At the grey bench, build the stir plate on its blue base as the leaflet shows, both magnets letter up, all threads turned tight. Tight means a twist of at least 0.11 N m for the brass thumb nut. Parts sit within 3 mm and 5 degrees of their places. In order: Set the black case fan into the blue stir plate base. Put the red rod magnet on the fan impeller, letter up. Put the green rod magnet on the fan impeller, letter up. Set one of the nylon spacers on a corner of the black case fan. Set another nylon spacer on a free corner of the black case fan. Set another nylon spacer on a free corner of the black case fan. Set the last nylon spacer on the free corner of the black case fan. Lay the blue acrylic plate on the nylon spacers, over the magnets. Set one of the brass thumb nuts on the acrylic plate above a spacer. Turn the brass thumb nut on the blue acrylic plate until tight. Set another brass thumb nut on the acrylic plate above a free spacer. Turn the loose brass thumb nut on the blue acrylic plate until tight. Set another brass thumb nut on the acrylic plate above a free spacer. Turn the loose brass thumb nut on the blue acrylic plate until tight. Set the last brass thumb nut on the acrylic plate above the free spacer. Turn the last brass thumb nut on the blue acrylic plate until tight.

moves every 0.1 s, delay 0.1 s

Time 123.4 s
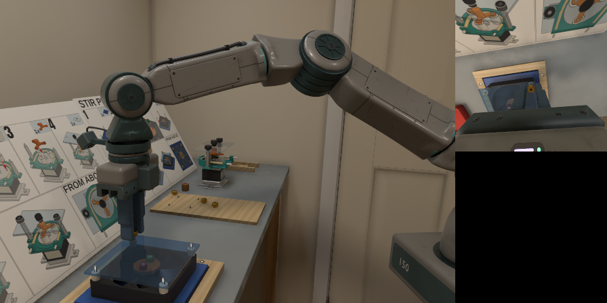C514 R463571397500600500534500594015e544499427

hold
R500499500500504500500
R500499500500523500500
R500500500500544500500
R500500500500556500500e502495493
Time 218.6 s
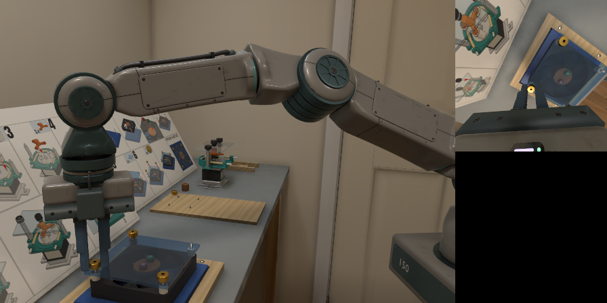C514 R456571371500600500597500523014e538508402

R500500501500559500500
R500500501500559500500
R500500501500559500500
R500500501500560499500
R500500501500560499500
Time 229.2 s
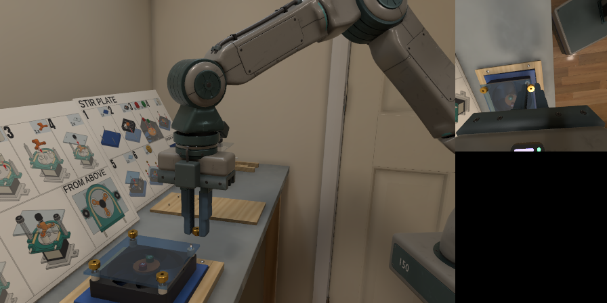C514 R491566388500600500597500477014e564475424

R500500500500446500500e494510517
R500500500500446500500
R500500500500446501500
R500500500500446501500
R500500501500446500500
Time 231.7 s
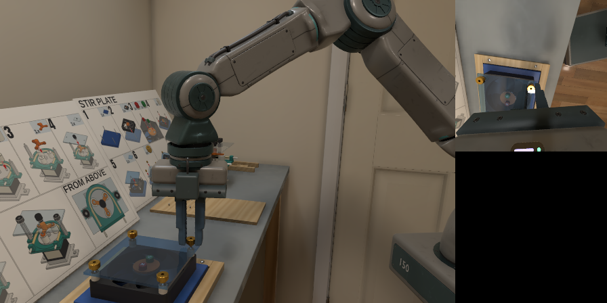C514 R488570388500600500599500485014e561479426

R500502501500560500500
R500502501500561499500
R500503501500561499500
R500503501500560499500
R500503501500560499500e503497486
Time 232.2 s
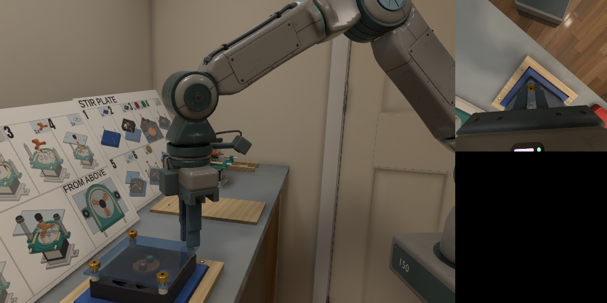C514 R488570389499600499536500407014e563475417

R501503501500560499500
R501503501500560499500
R501503501500560499500
R501503501500561499500
R501503501500561499500
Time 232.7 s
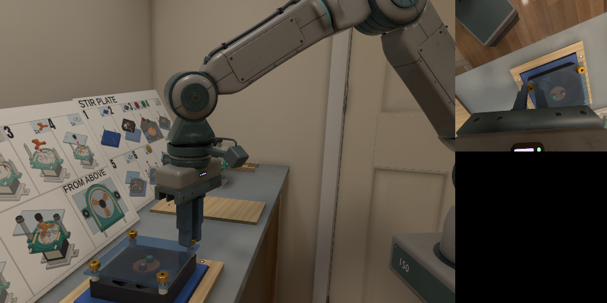C514 R488570389499600499438499422014e565473409

R501503500501560499500e502499487
R501503500501560499500
R501503500500560499500
R501503500500560500500
R501503500500560500500
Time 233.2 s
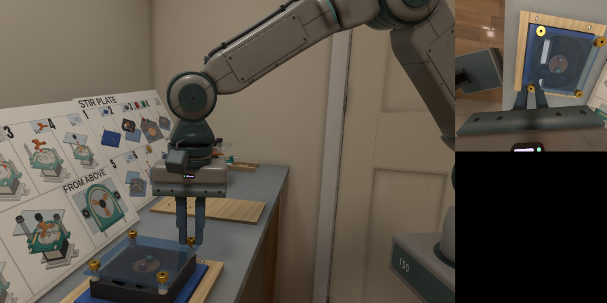C514 R488570389500600500401500515014e566473402

R501503500500560499500
R501503499500557499500
R501503500500537500500
R501503500500516500510
hold
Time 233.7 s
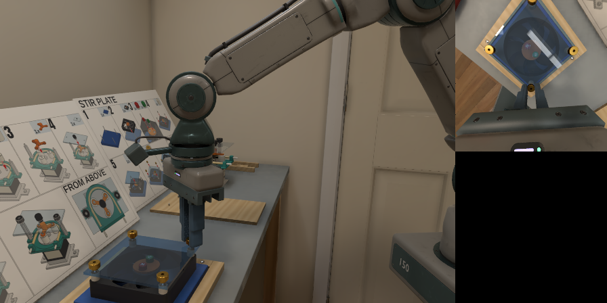C514 R489570389499600500445500583017e568473395

hold
R500499500
R500499500500496500500
R499499500500477500500
R500499500500455500500
R500500500500443500500e497499517
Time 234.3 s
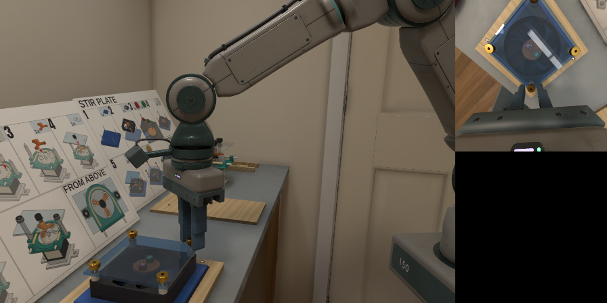C514 R489571389500600500436500577024e567473395

R500500500500441500500
R499500500500441500500
R500500500500441500500
R500500500500441500500
R500500500500441500500
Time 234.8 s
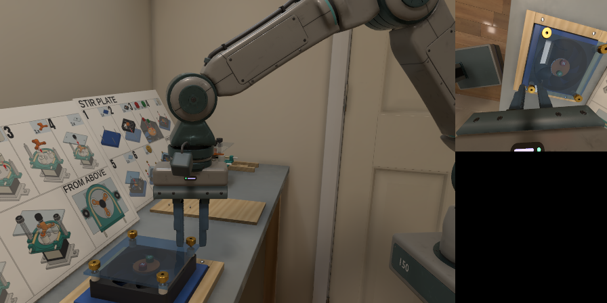C514 R489571389500600500401500486024e566473403

R500500500499440500500
R500500500499440500500
R500499501500441500500e496503518
R500500500500441500500
R500500500500441500500
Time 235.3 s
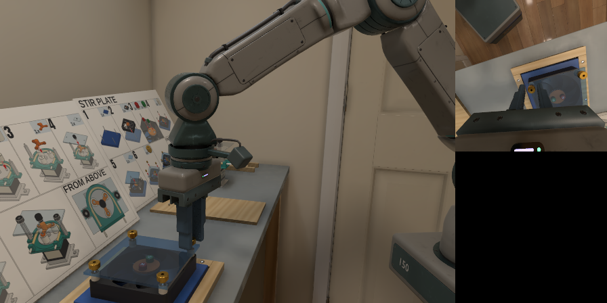C514 R489570389500600500463500407024e565473411

R500500500500441500500
R500499500500441500500
R500500500500441500500
R500500500500441500500
R500500500500440500500e495508519
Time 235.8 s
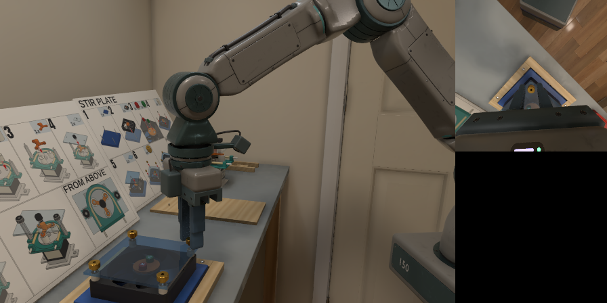C514 R488570389500600500561500421024e563475418

R500500500500440500500
R500500501500441500500
R500499499499441500500
R500500500499441500500
R500500500500441500500
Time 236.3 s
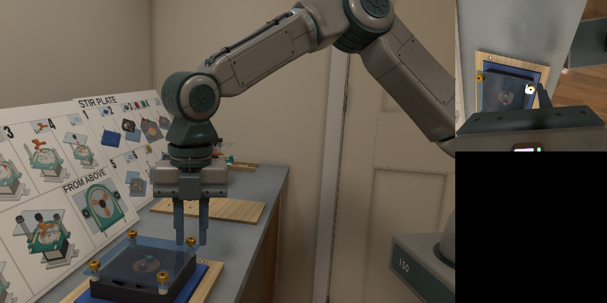C514 R489570389500600500599500514024e561479427

R500500500500441500500e493512519
R500500500500441500500
R499500501499445500500
R500500500500464500500
R500500499500485500500
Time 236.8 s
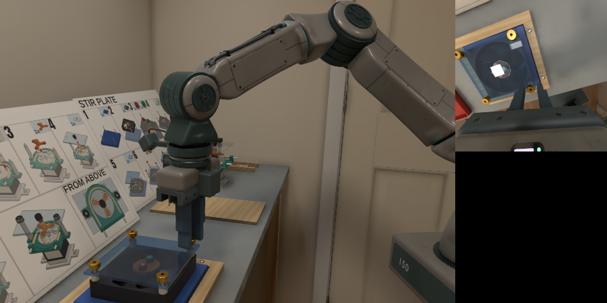C514 R488570389500600500540500592024e557485436

R500500500
hold
hold
hold
R500500500500500500475
hold
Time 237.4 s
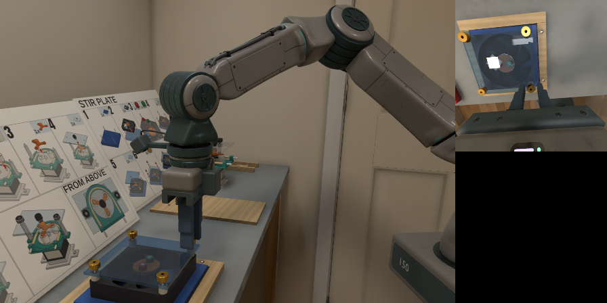C514 R488570389500600500527500596024e557486437

hold
hold
R500500500500513500500
R500500500500535500500
R500500500500552500500
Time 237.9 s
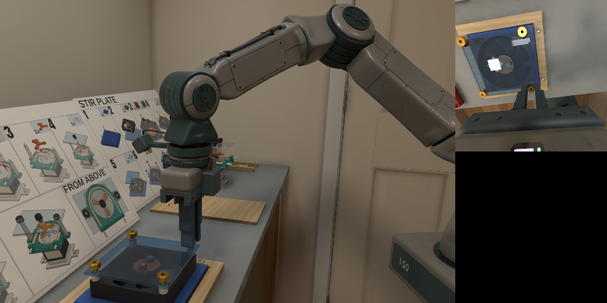C514 R488570389500600500539500592014e557486437

R500500500500558500500e506489485
R500500500500559500500
R500500500501559500500
R500500500501559500500
R500500500500559500500
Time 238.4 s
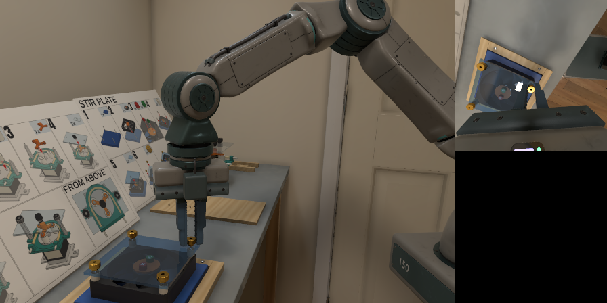C514 R488570389500600500599500515014e560480428

R500500500500560500500
R500501500500560499500e504495485
R500501500500559499500
R500501500500559500500
R500501500500559500500
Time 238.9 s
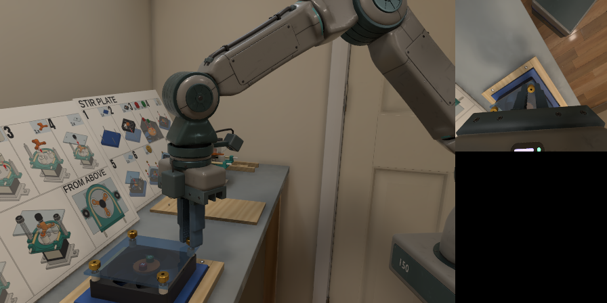C514 R488570389500600500563500422014e563476420

R500501500500559499500
R500501500500559499500e502497486
R500501500500560499500
R500501500500560500500
R500501500501559500500
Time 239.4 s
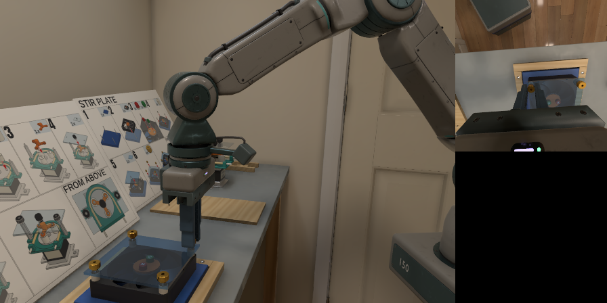C514 R488570389500600500464500407014e564474412

R500501500500559500500
R500501500500559500500
R500501500500559500500e502499488
R500501500500559499500
R500501500500560499500
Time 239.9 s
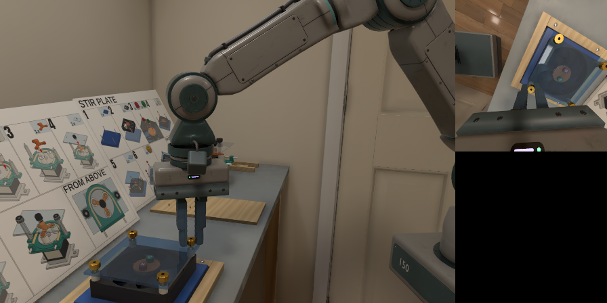C514 R488570389499600500401499484014e566473404

R500501500501560500500
R500501500501559500500
R500501500500559500500
R500501500500547500500
R500501500500525500500
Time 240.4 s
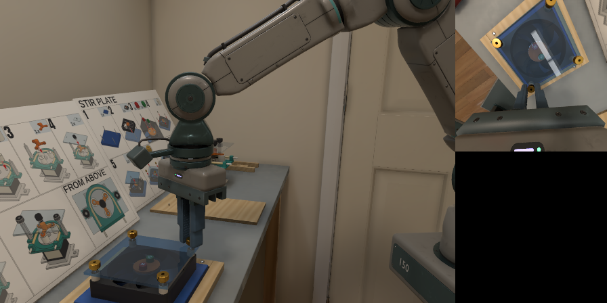C514 R488570389500600500436500577014e567473396

R500501500500507500510
hold
hold
hold
R500500500500487500500
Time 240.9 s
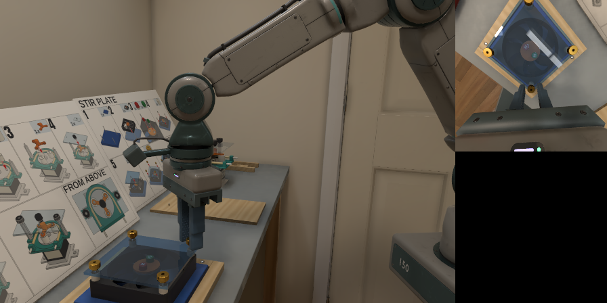C514 R488571389500600500446500584024e567473394

R500500500500465500500
R500500500500448500500e497499516
R500499500500441500500
R500499500500441500500
R500500500500441500500
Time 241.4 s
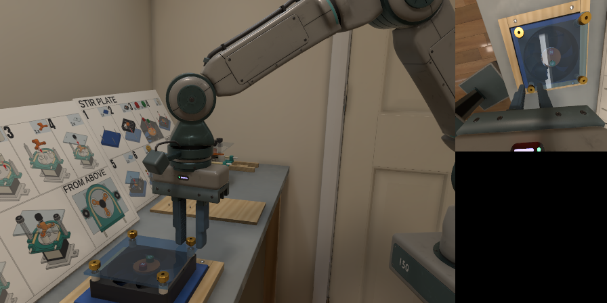C514 R488571389500600500404500527024e566473399

R500500500500441500500
R500500500500440500500
R500500500500440500500
R500500500500441500500
R500500501500441500500e496503519
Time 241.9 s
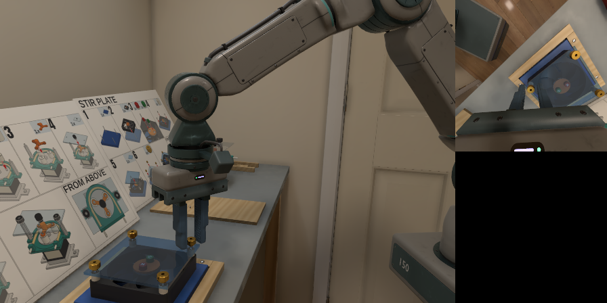C514 R488571389499600500428500430024e565473406

R501500500500441500500
R500500501500441499500
R500500500500441500500
R500500500499441500500
R501500500499441500500
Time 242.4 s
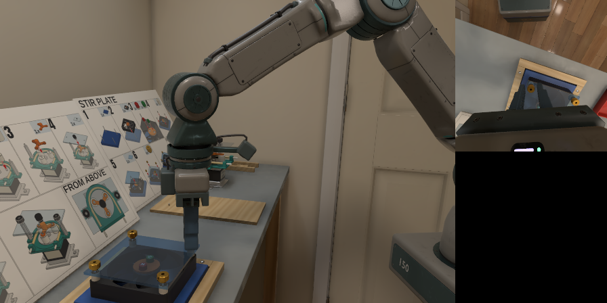C514 R488571389499600500524500403024e564475415

R500500500500440500500
R500500500500440500500
R500499500500441500500e494508519
R500500500500441500500
R500500500500441500500
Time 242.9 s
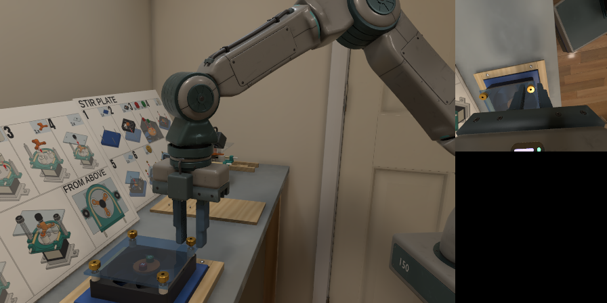C514 R488570389500600500596500472024e562477423

R500500499500441500500
R500499500500441500500
R500500500499441500500
R500500500499441500500e494513519
R500500500500441500500
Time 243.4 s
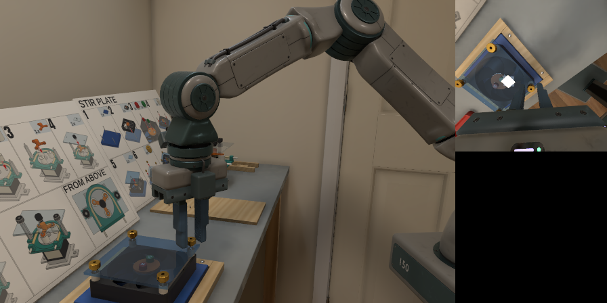C514 R488570389500600500572500569024e559482432

R500500500500453501500
R500500500500475501500
hold
hold
hold
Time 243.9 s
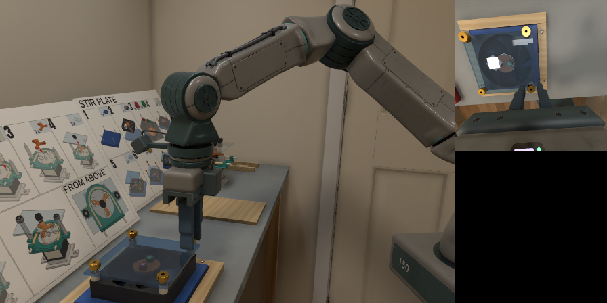C514 R488570389500600500527500596024e557486437

R500500500500500500475
hold
hold
hold
R500500500500513499500
R500500500500535499500
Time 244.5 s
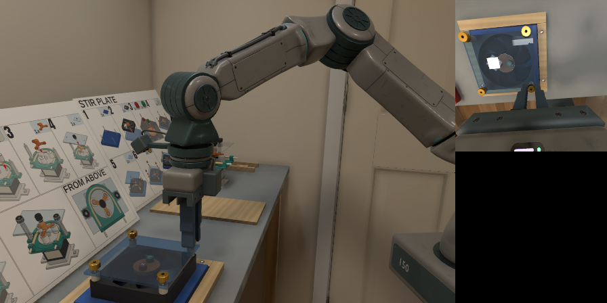C514 R488570389500600500527500596014e557486437

R500500500500552500500
R500500500500558500500e506489485
R500500500500559500500
R500500500500559500500
R500500500501560500500
